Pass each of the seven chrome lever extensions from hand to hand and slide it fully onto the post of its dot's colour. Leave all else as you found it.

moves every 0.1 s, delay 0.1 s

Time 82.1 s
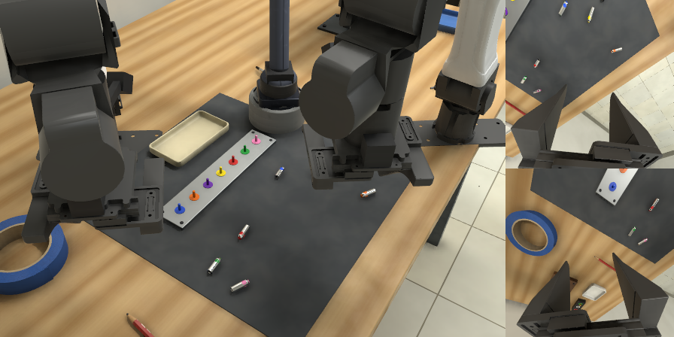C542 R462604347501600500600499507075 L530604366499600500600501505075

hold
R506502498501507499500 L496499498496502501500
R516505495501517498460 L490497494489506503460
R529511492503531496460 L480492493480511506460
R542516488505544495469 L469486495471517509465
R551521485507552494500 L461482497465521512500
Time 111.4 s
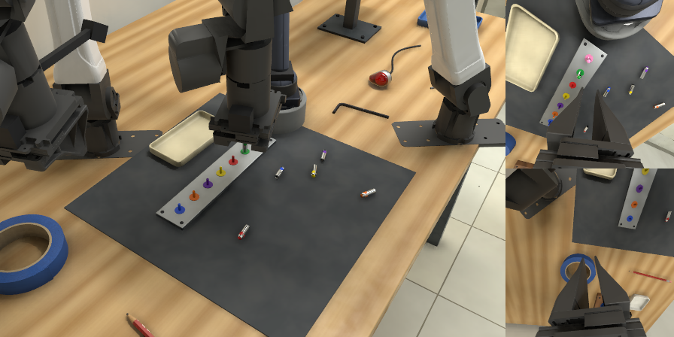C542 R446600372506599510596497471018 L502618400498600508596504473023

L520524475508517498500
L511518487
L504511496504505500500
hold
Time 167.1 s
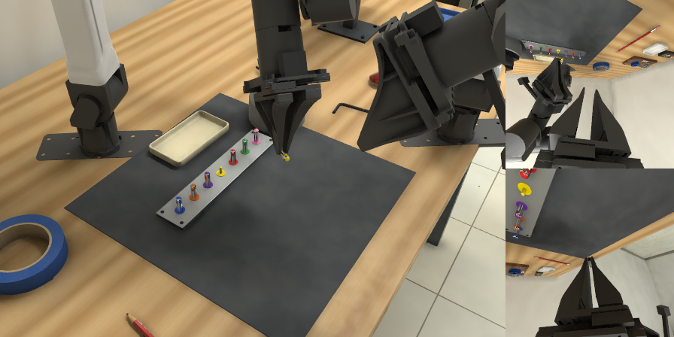C542 R510605377516581444596501528007 L528579353421560515466478409018

R509463487470461500500 L482510560493524507500
R517466497470462499500 L479513559493522507500
R524470507472464499500 L479514549495517505500
R526475513475467498500 L481514536497510503500
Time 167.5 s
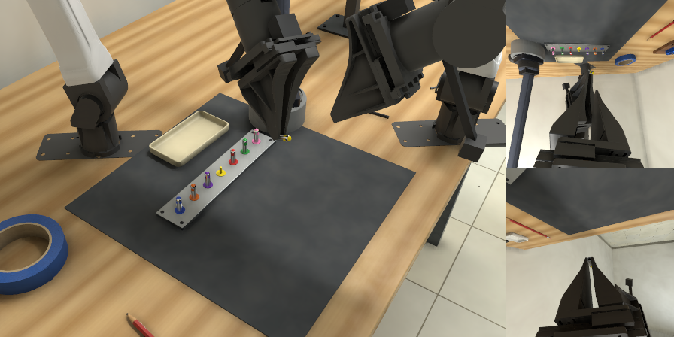C542 R510596375538566435580511559007 L524583372424558530448473419018

R523481514481475498500 L485510521498506502500
R517489513488483498500 L490507510
L494503503
hold
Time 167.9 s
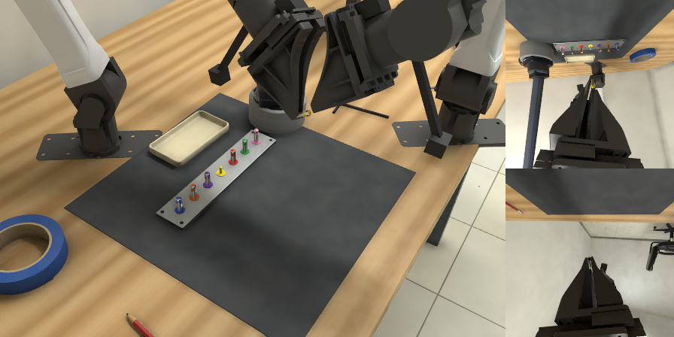C542 R515593381555555438563522575007 L520587380426557535442471424018

hold
hold
hold
R500497499498500499500
hold
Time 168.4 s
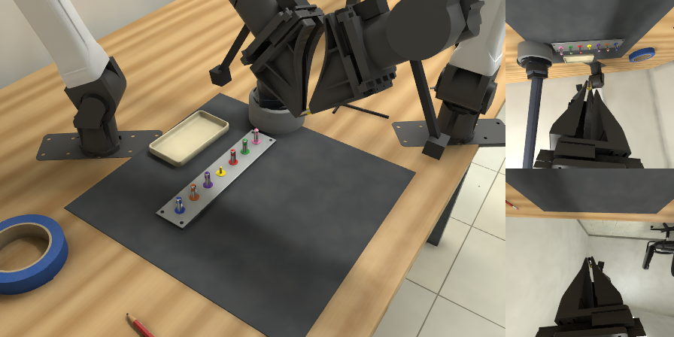C542 R516592381557554438561522576007 L519587380425556535442470424018

hold
L496501500500500501500
R501498498 L492501501500500502500
L492503503501500502500
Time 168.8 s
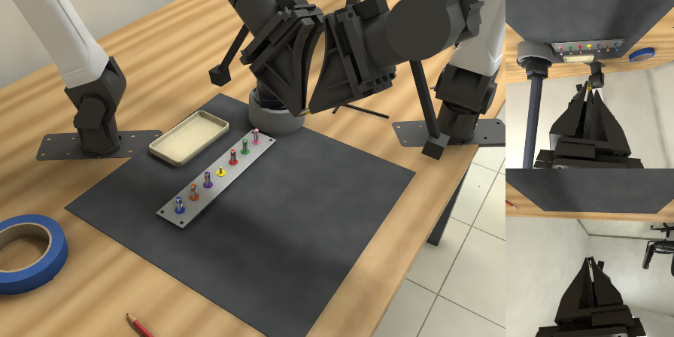C542 R516592381557554438561522576007 L519587380425556535442470424018

L493503504501500502500
L496502503
hold
hold
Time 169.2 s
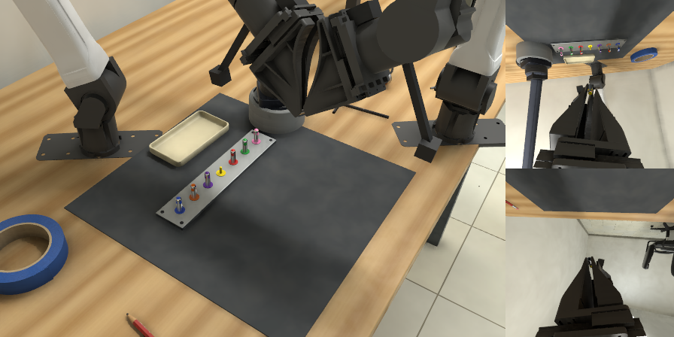C542 R516592381557554438561522576007 L518589381425556535442470424018

L498498501501500501482
L498498501
hold
hold
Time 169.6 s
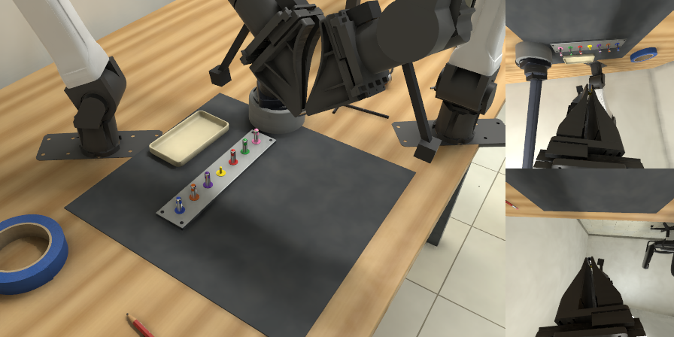C542 R516592381557553438561522576007 L518589381425556535442470424007

hold
hold
R500498498499500500511
hold
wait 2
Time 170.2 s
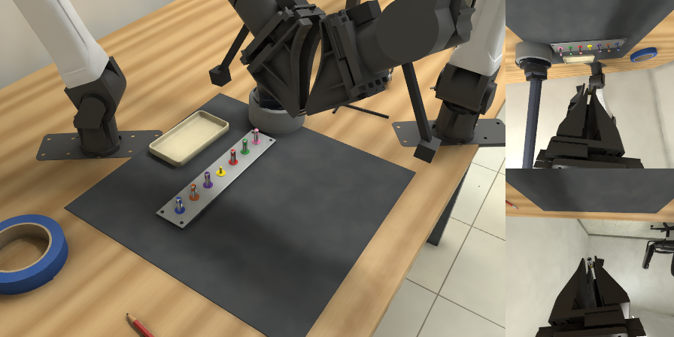C542 R516592381557553438561522576018 L518589381425556535442470424007

R498499500499500500500 L500498501501501501500
R492500503500501501500 L504497502501502501500
R485499500500499502500 L506497501501502500500
R476497494499494504500 L508497500500502499500
R467492483499491506500 L511501501495504495500
R461487471499488506500 L516507505488509488500
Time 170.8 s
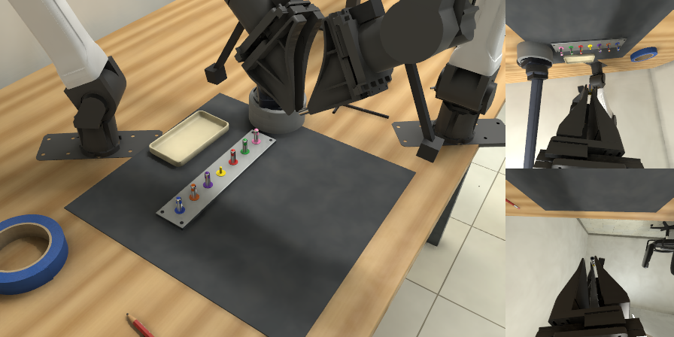C542 R513591381558553438562522576018 L519588381425556535442470424007

R456482461499487506500 L519514508481514480500
R454480457499487504500 L518519509474517474500
R454479456 L509523508470518470500
R457478456500486502500 L495526506467518469500
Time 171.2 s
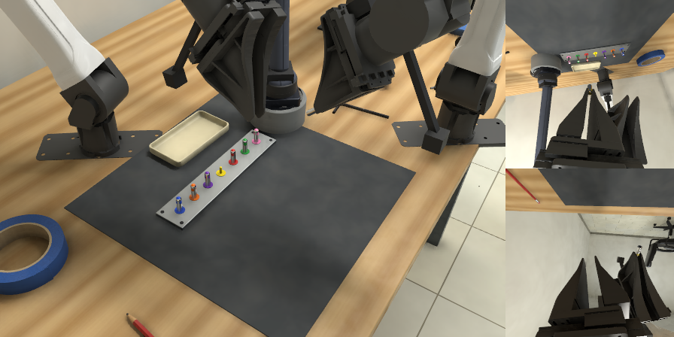C542 R500584367558552437561524576018 L521590383436568535431469435007

R459477455500487501500 L476531503466518469500
R459477454500490501500 L458536501465519470500
R464479459501493500500 L442542500466520471500
R471484468501496500500 L430548502468521473500
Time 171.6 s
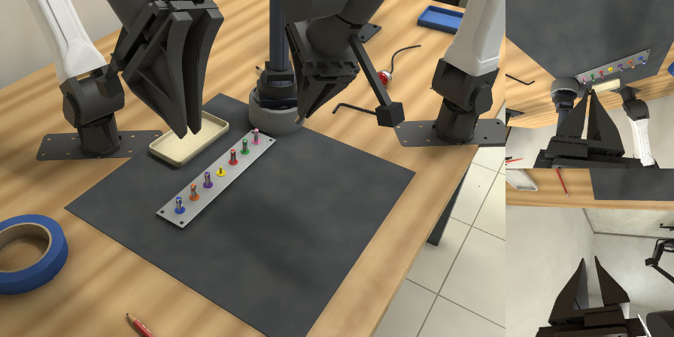C542 R483577349557552436561525575018 L515598390466591526410477463007

R481491481501498500500 L430549504474519478500
R491497493 L440543505481515485500
R498500500502497500500 L459532503488510491500
R500501502 L479520501
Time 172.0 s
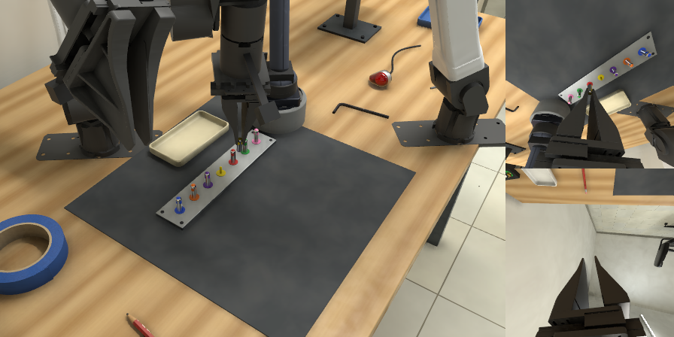C542 R475572339556551435562525574018 L493613394492599506401493488007

L492511499
hold
hold
hold
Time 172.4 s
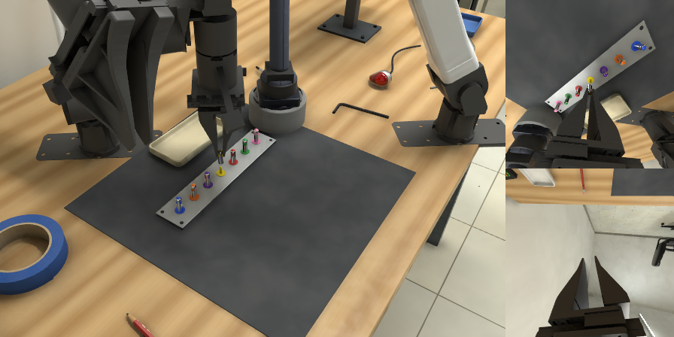C542 R475572340557552437561524575018 L488618395496600502400496493007

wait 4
L499500497
L499501496498500500500
L498502496
L498503496
L498504496
L498505497
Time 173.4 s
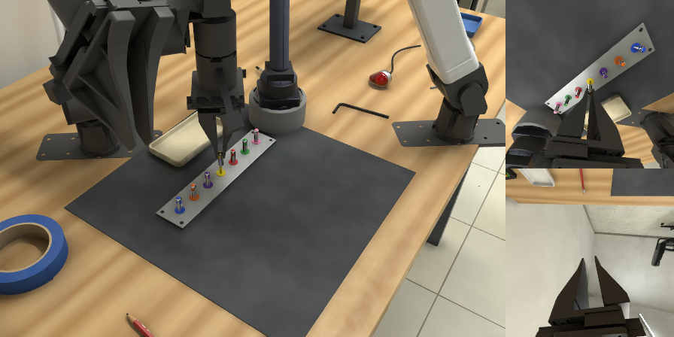C542 R475572340558552437561524575018 L488619394497600501400497493007

L497507498499500501500
L497509499500500501500
L498509500
L499508501501500500500
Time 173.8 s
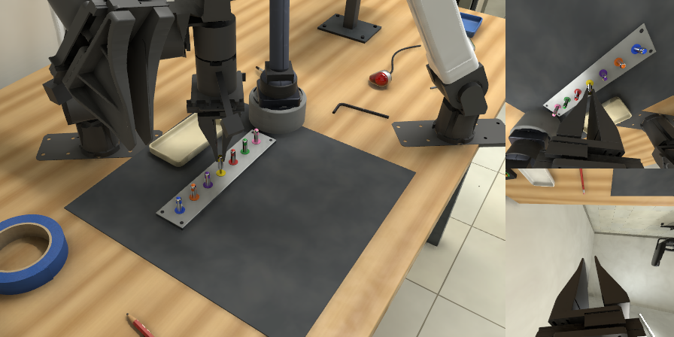C542 R475572340558552437561524575018 L488620394496600500400497492007

hold
hold
hold
hold
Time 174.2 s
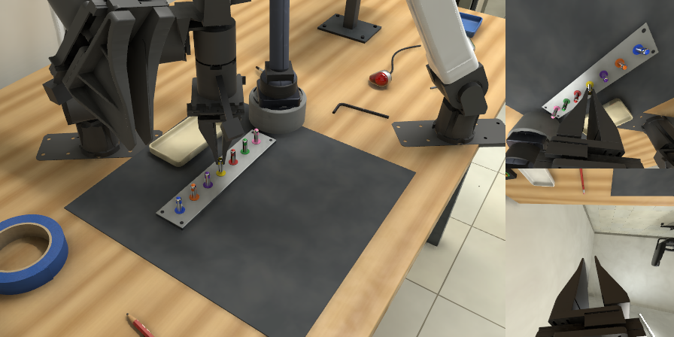C542 R475572340558552437561524575018 L488621394497600501400497492007

L499506501502500500500
L500510502503500500500
L503514503504500499500
L505515504504500497500
L505513504
hold
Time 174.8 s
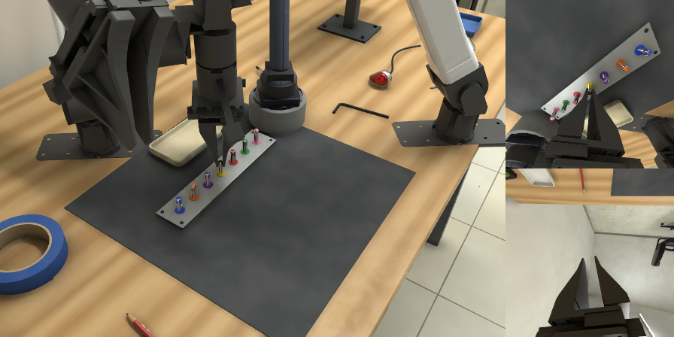C542 R475572340558552437561524575018 L488623394497600502400497492007

L502506502502501499500
L499501500501501500518
L498500500500501501500
hold
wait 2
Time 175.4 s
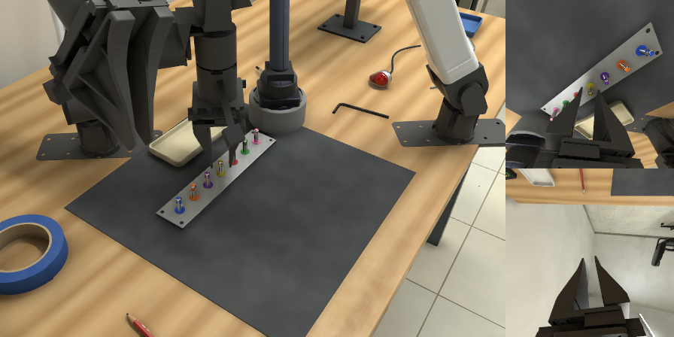C542 R475572340558552437561524575018 L488623394496600502400496492025

L499500500
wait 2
L502495501501500499500
L505488501501500498500
L507480501
L510473501501501497515
L517469502
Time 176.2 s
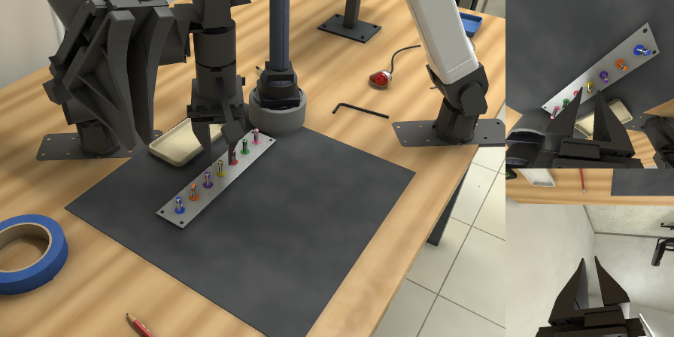C542 R475572340558552437561524575018 L488621394496600502400496492025

L525467503501502498500
L537466504
L544467505
L540472504501501498500
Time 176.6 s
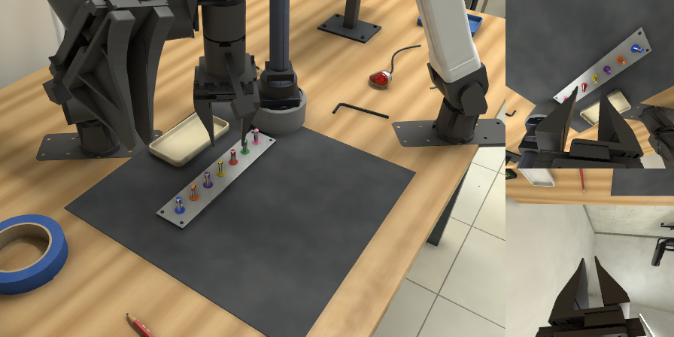C542 R475572340558552437561524575018 L492611394496600502400496492040

L530480503501501499500
L519489502
hold
hold
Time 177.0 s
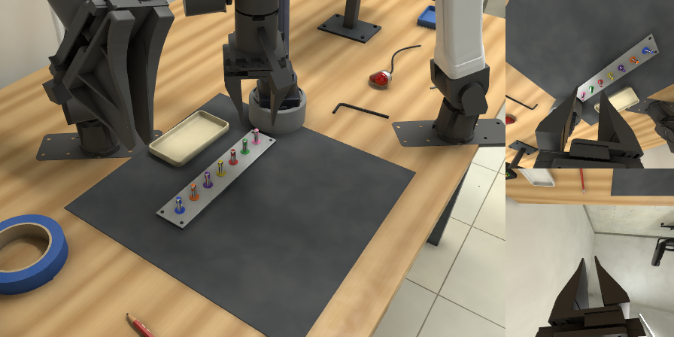C542 R475572340558552437561524575018 L502604395496600502400497492040

hold
hold
hold
hold
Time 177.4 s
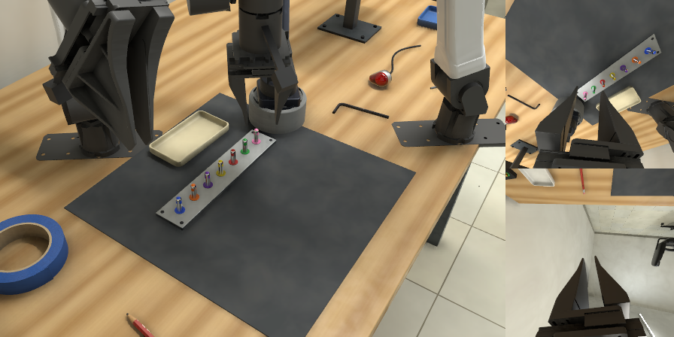C542 R475572340558552437561524575018 L503604395497600502400497492040

hold
hold
hold
hold
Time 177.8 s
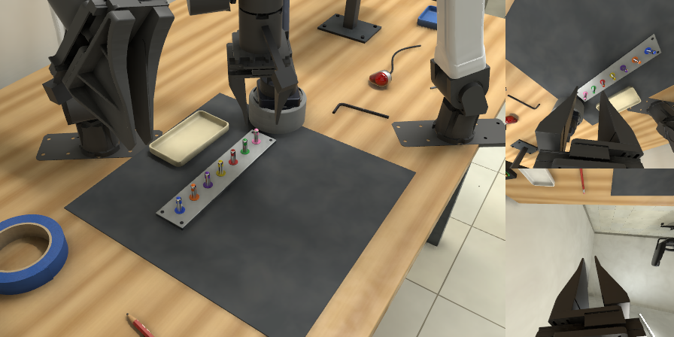C542 R475572340558552437561524575018 L503604395497600502400497492040

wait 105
L500499501
hold
hold
hold
hold
hold
hold
hold
hold
hold
hold
hold
hold
hold
hold
hold
hold
hold
hold
hold
hold
hold
hold
hold
hold
hold
hold
hold
hold
hold
hold
hold
hold
hold
hold
hold
hold
hold
done
